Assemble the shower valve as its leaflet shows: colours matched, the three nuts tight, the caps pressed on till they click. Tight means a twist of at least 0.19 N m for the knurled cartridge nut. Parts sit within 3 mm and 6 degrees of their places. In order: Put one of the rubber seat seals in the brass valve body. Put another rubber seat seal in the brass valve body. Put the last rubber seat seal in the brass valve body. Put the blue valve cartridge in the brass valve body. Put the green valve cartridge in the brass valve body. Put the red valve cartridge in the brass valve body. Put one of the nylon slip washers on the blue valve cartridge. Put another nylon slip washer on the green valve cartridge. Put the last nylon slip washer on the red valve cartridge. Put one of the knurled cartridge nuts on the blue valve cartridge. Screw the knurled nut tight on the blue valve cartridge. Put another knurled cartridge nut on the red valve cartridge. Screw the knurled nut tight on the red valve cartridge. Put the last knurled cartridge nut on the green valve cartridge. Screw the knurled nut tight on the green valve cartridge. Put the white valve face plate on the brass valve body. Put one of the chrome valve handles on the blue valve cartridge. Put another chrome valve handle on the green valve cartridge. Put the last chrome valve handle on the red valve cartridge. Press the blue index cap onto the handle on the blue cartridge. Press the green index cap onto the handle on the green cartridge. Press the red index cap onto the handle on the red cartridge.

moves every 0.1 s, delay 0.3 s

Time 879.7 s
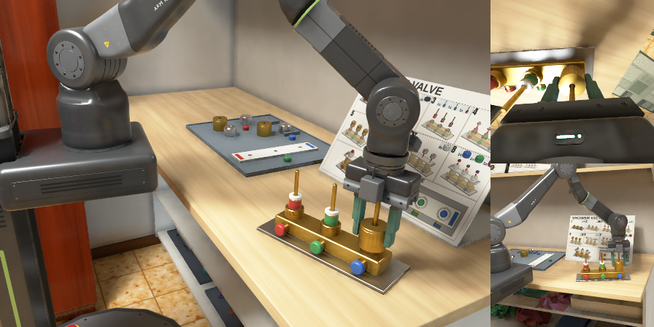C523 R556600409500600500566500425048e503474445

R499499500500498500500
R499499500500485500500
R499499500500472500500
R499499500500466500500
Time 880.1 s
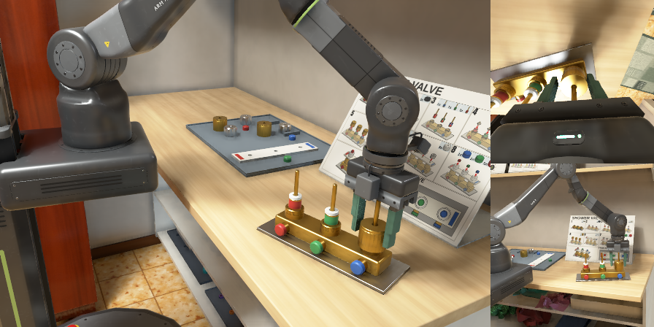C523 R556600410500600500561500421057e503474445

R499499500500468500500
R499499501500480500500
hold
R499499500500499500500
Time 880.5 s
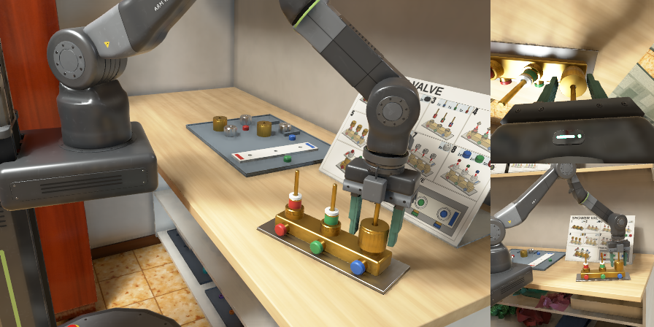C523 R557600410500600500591500459057e503474445

R499499500500500500483
hold
hold
hold
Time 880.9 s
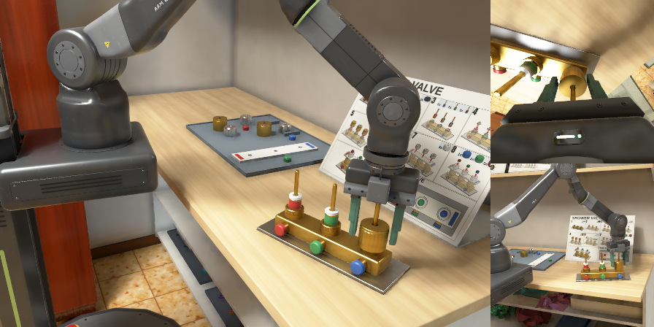C523 R557600410500600500592500461057e503474445

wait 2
R498499501500510500490
R498499501500519500500
R498499501500523500500
R498499501500524500500
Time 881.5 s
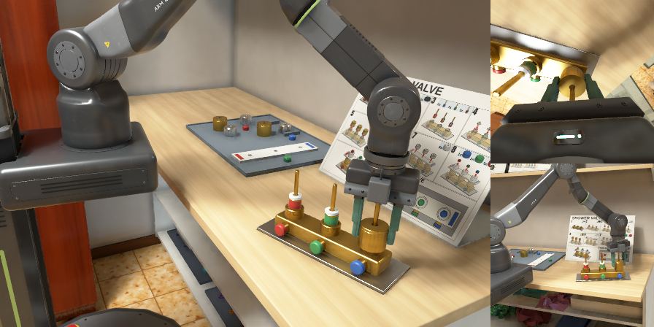C523 R557600410500600500592500460047e503474445

R498499501500524500500
R498499501500524500500
R497499501500525500500
R497499501500523500500
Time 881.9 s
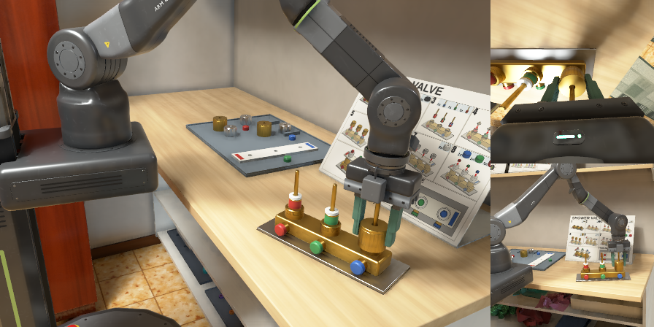C523 R557600410500600500571500429047e503474445

R497499501500515500500
R498499501500507500490
R498499502500502500490
R498499502500501500490
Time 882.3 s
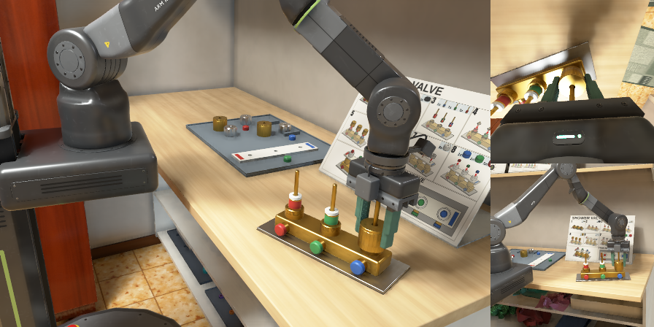C523 R557600410500600500549500413047e503474445

hold
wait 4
R498499502500504500500
R498499502500508500500
hold
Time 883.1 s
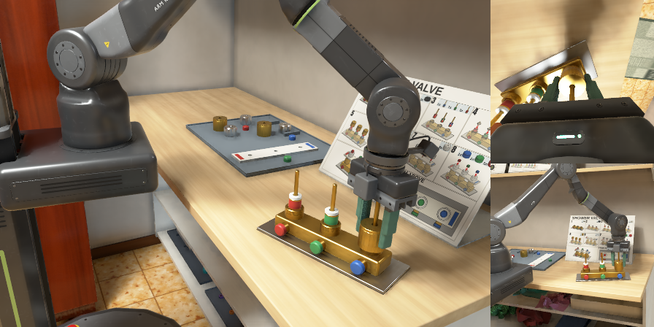C523 R557600410500600500546500411046e503474445

hold
hold
R499499501500500500500
hold
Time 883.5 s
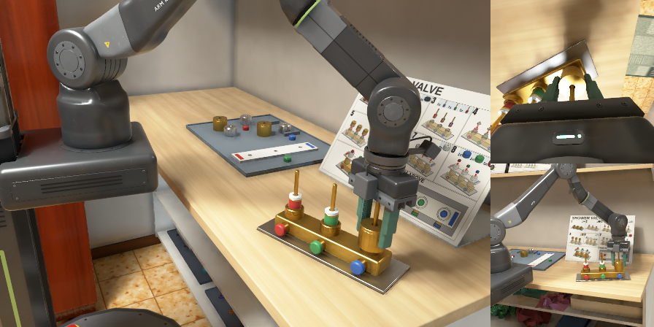C523 R557600410500600500543500410047e503474445

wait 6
R499499500500501500514
R498499501500503500500
R498499501500504500500
R497499502500504500500
hold
hold
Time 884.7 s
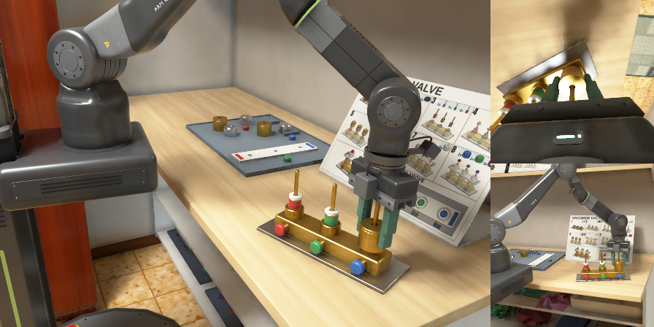C523 R557600410500600500542500409047e503474445

hold
R499499500
hold
hold
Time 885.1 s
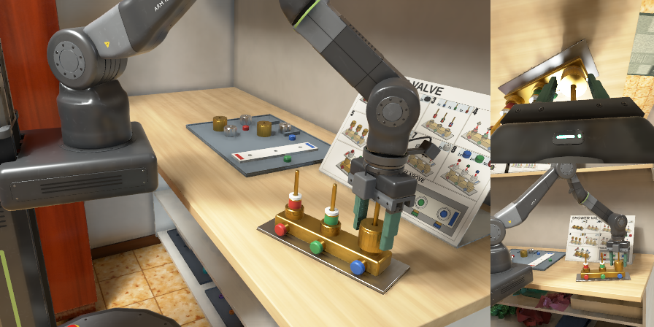C523 R556600410500600500541500409060e503474445

hold
R499484500
R500470503
R507471515500495499500
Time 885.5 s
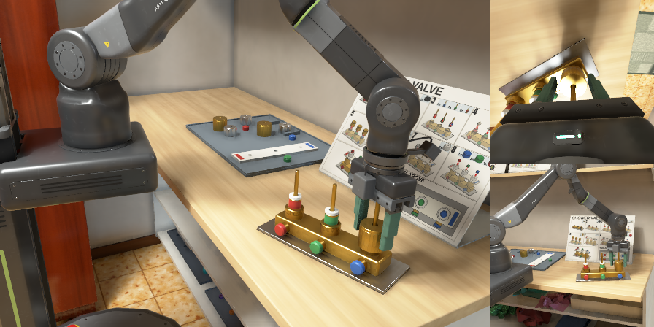C523 R556600410500600500540500408060e503474445

R514482530500489500500
R515491543500484500500
R509495551500482500500
R501497555500481500500
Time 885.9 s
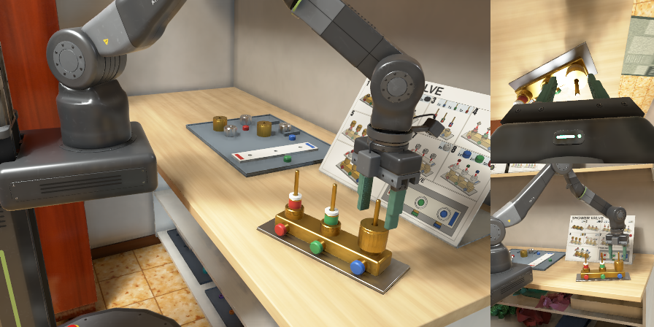C523 R561590418500600500549500413060e500469450

R496498556500481500500
R491499556500481500500
R488500555501482500500
R486500554501482500500
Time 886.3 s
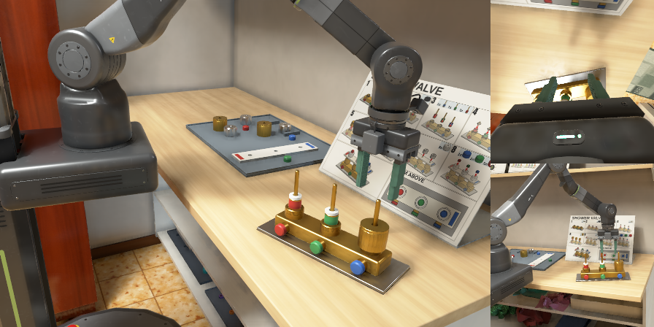C523 R563589439500600500569500428060e500466463

R484501554500482500500
R482502554500483500500
R481501554501483500500
R480501553501483500500
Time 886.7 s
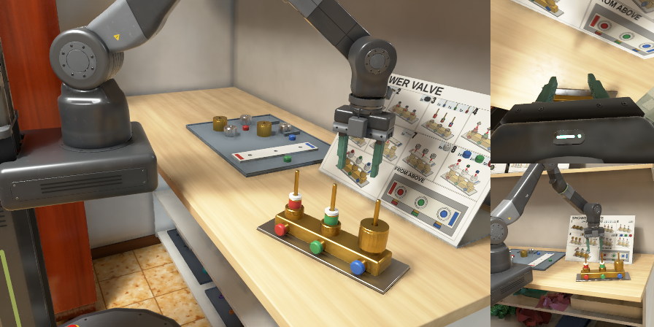C523 R557590466500600499588500452060e497462477

R479502553500484500500
R479502552500484500500
R478502552501483500500
R477502551501483500500
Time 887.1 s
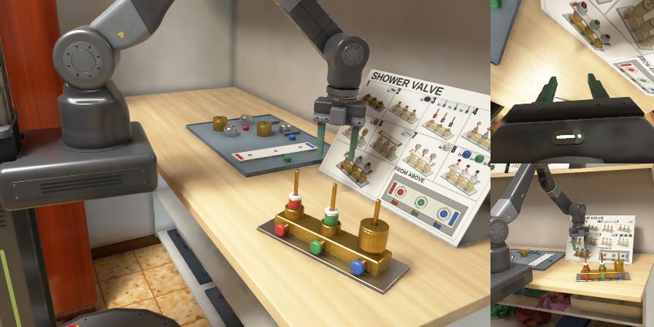C523 R550591486500600500596500473060e493459490

R476503551500484500500
R477503551500484500500
R477503551501484500500
R476503551501484500500
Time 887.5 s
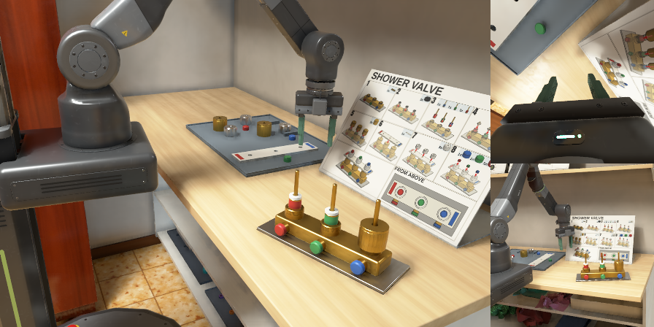C523 R540592512500600499600500500060e487458504

R476503551500484500500
R477503551500483501500
R477503550501483501500
R477504550501484500500
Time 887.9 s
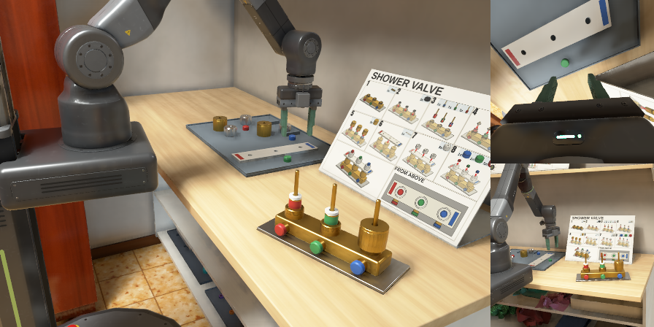C523 R532594532500600499598500522060e481459517

R477504551501484500500
R478504551501483500500
R479504551501483500500
R480505551500483500500
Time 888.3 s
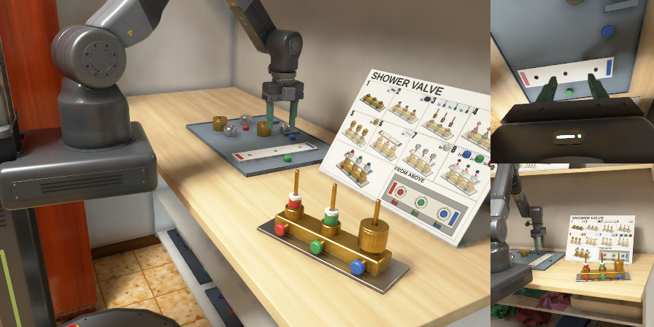C523 R523596554500600500589500545060e475462529

R482506550500483500500
R487506542501485500500
R492506530501489500500
R497503515501494500500
